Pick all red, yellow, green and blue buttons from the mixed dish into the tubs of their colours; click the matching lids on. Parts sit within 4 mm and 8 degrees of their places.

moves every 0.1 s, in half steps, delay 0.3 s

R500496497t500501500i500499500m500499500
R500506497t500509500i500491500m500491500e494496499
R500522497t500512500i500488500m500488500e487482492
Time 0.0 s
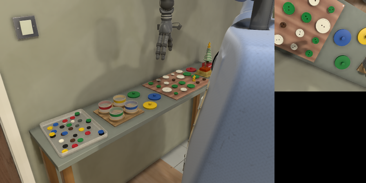C526 R536591565500600500459499409152t500408677i515590678m485590678e639484534

R502542496502500499500t500511500i500489500m500489500e487490500
R502556496t500509499i500490499m500490499e492516516
R500560497t500507500i500489500m500489500e499532526
R502552499t500506500i500489500m500489500
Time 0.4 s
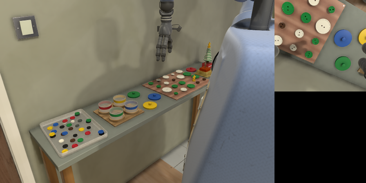C526 R536595565500600500459500409137t500419677i515579679m485579679e637481533

R500532497t500506500i500489500m500489500
R501512494t500507500i500489500m500489500
Rt500507500i500489500m500489500
R500496497t500508500i500489500m500489500
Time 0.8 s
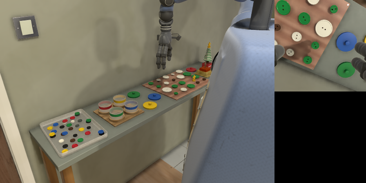C526 R536606565501600500459500409118t500427677i515568678m485568678e636485536

Rt500508500i500489500m500489500
Rt500509500i500488500m500488500
Rt500509500i500488500m500488500
R502494496t500509500i500488500m500488500
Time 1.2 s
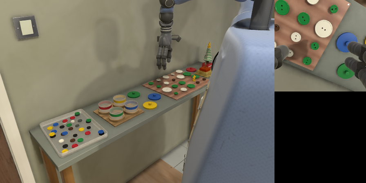C526 R536607565500600500459500409097t500435677i515555678m485555678e636486537

Rt500509500i500488500m500488500
Rt500510500i500488500m500488500
R500496497t500511500i500487500m500487500
Rt500512500i500487500m500487500
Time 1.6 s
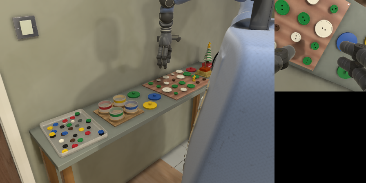C526 R536607565500600500459500409073t500446677i515541678m485541678e636486537

Rt500512500i500487500m500487500 B500500501
Rt500513500i500494500m500494500 B497502509
Rt500513500i500494500m500494500 B493504523
Rt500513500 B488507539
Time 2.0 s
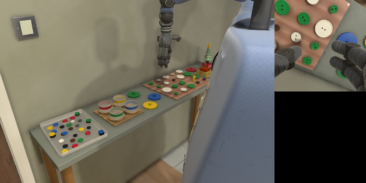C526 R536607565500600500459500409045t500459677i515526678m485526678e636486537

Rt500502499i500498499m500498499 B484509552
Rt500506498i500494498m500494498 B480511562
Rt500505500i500499500m500499500 B478512570
Rt500507499i500496499m500496499 B477512573
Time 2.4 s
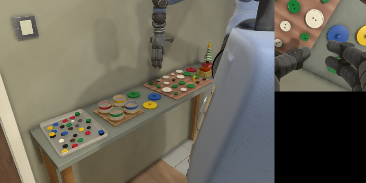C526 R523607558500600500466500406023t500474677i515519679m485519679e628486538

Rt500511497i500493498m500493498 B477512574
Rt500501500i500502500m500502500 B479512570
Rt500499501 B481511562
B485509551
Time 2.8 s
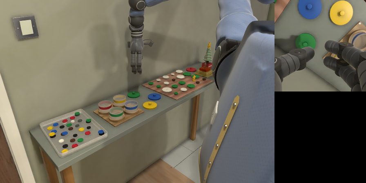C526 R492606536500600500486500401014t500479676i515516677m485516677e600486537

B489507537
B494504522
hold
hold
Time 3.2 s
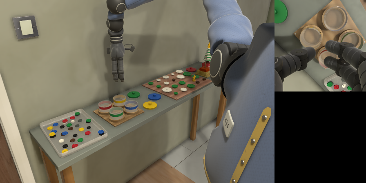C526 R470606511501600500504500400016t500480676i515518678m485518678e571486531

hold
hold
hold
R492496486
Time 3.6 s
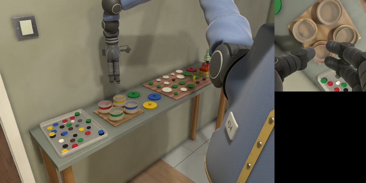C526 R468607509500600500505500400016t500480676i515518678m485518678e569486530

R480498473
R465498456
R453498443
R442496431
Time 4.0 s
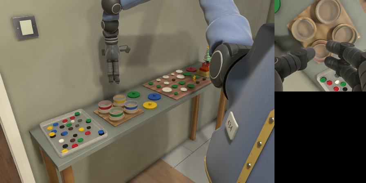C526 R466607507500600500505500400016t500480676i515518678m485518678e567486530

R435496426
R433496423
R433496423500500503500
R433496420
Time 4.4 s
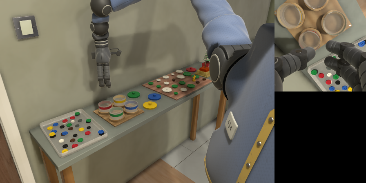C526 R454607494501600501505501400016t500480676i515519678m485518678e551483527

R434494422
R442496431
R450496443
R466496458
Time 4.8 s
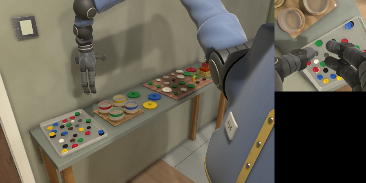C526 R440607478501600501505501400016t500480676i515519678m485519678e532478518

R477494469
R489496486
hold
R502496499
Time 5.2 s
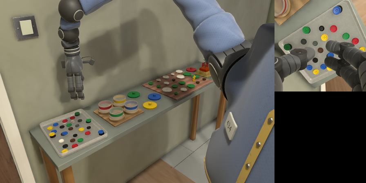C526 R431607468501600501505501400016t500480676i515519678m485519678e522475512

hold
hold
hold
R503496498
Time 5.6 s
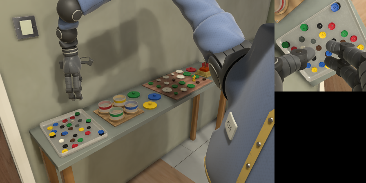C526 R431607468500600500505500400016t500480676i515519678m485519678e522475512

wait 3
R508502491500492500500
R512510483500482500500
R519522476500472500500
R523534471500466500500
R523548471500462500500
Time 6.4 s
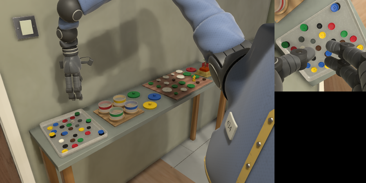C526 R432607467500600500509500400016t500480676i515519678m485519678e522475512

R520558473500462500500
R516564478500462500500
R514566485500462500500
R510566490498460501500
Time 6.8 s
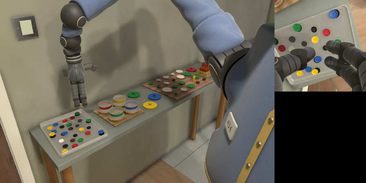C526 R436616461500600500534500406016t500480676i515519678m485519678e518477511

R508566491498460501500
R506560495500462500500
R504550495500464500500
R502534496500470503500
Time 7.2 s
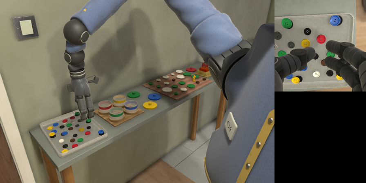C526 R438629459500600500555500417016t500480676i515519678m485519678e513481511

R503522498500478503500
R503508500500488500500
hold
hold
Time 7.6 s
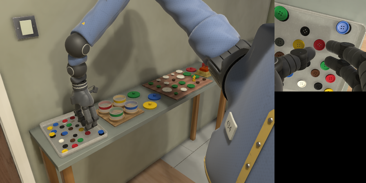C526 R438641458500600500576500435016t500480676i515519678m485519678e506485510

hold
hold
R502512499
R501524502
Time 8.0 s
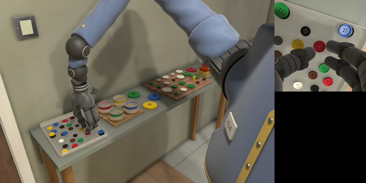C526 R438642458500600500578500438016t500480676i515519678m485519678e505485510

R501520502
R500506500
hold
hold
hold
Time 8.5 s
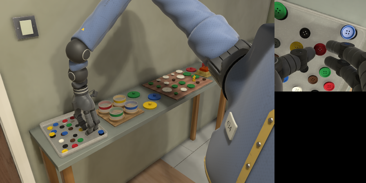C526 R438645459501600500578500438016t500480676i515519678m485519678e504487510

R502500499
R502502499
R502504499
R502504499
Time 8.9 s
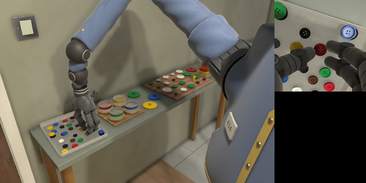C526 R438646459500600500578500438016t500480676i515519678m485519678e503488510

R502504499
R502504499
R502496499
R503496498
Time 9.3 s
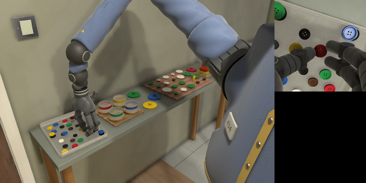C526 R438647459500600500578500438016t500480676i515519678m485519678e503488510

hold
hold
hold
hold
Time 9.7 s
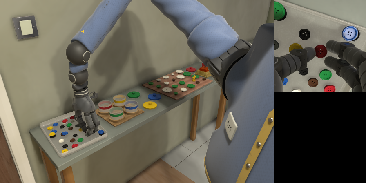C526 R438647459500600500578500438016t500480676i515519678m485519678e503488510

R500498497
hold
R500498497501498502500
Rt500503501i500497501m500497501
Rt500504500i500496500m500496500
Rt500505500
Rt500506500i500495500m500494500
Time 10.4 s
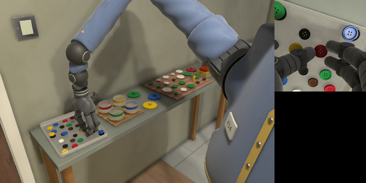C526 R438647459500600501579501438016t500480676i515519678m485519678e502488510

Rt500505500i500495500
Rt500499500
Rt500499499i500500499m500493499
Ri500500499m500493499
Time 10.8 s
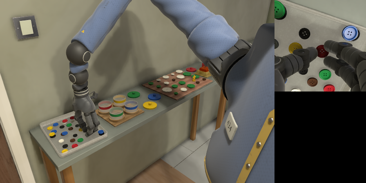C526 R438647458500600500579500439008t500485677i515515678m485517679e503488510

Rm500493499
R500500500m500493499
Rt500502499i500499499m500496498
Rt500505498i500496499m500496498
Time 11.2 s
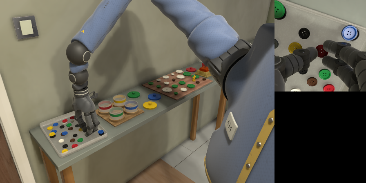C526 R438647458500600500579500439008t500484677i515514678m485514679e503488510

Rt500508497i500494498m500493497
hold
hold
Rm500495498
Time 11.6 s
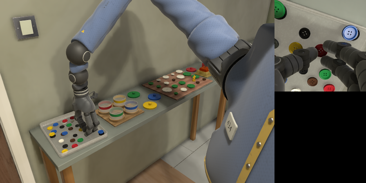C526 R438647458500600500579500439005t500485676i515513677m485512678e503488510

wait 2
R502496499
R502486499
R503472500
R505450504
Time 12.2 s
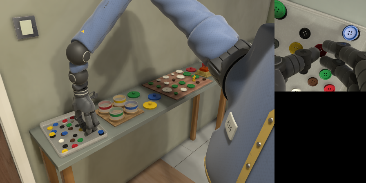C526 R438647458500600501579501438001t500488675i515512677m485510678e503488510

R507438510
R506454508
hold
hold
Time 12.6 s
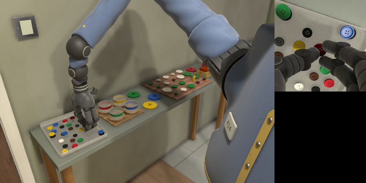C526 R438640459499600500579501438000t500488675i515512677m485509677e506486510

hold
hold
hold
hold
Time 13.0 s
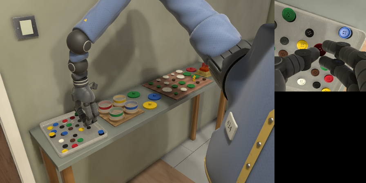C526 R438637460500600500579501439000t500488675i515512677m485509677e510483511

hold
hold
R508484514t500504499i500497499m500497499
R515472536t500503499m500498499
R524470562
